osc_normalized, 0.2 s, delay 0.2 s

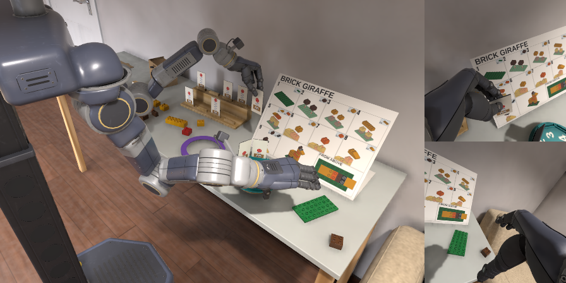R 399 -470 198, 49 -4 -87, 77 -45 45, 96, tips 15 -12 123, 21 106 124, 4 106 125, -13 107 122, -28 104 102. L 619 -131 252, 8 -47 -88, -100 -3 -7, 0, tips 15 -39 124, 23 -51 125, 6 -51 125, -10 -42 56, -22 -42 51. Camera -80 -779 710, 50 64 -58, 79 -61 1

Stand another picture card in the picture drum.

[0.000, 0.000, 0.000, 0.000, 0.000, 0.000, -1.00, 0.000, 0.000, 0.000, 0.000, 0.000, 0.000, 0.000, 0.000, 0.000, 0.000, 0.000, 0.000, 0.000, 0.000, 0.000, -0.082, -0.277, -0.029, -0.023, 0.005, -0.058, 0.99, 0.000, 0.000, 0.000, 0.000, 0.000, 0.000, 0.000, 0.000, 0.000, 0.000, 0.000, 0.000, 0.000, 0.000, 0.000]
